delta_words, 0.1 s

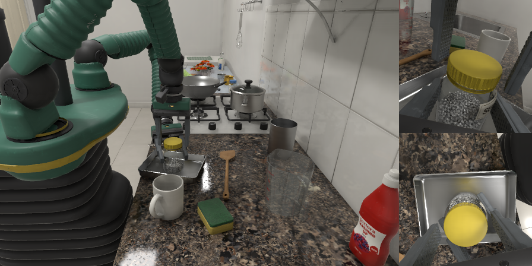R -82 387 797, 0 100 0, -100 0 6, 78. L -82 443 790, 28 34 -90, -95 0 -30, 71. Base. Camera 496, 0 41 91, 100 -1 0

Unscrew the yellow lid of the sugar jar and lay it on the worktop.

R near 1 cw 5 L right 0 tipaway 0 close 10 B500500500
